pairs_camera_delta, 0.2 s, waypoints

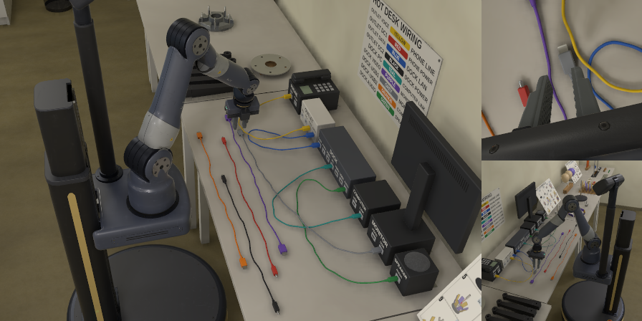R -4 -126 2038, -9 58 81, 96 -16 23, 24. Base. Camera 1280, 2 -76 -65

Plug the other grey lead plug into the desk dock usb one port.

position x=+4 y=+6 z=+16 rotation rx=-5.3 ry=-0.3 rz=-3.0 | base forward=+0 left=+0 turn_left=+0.0
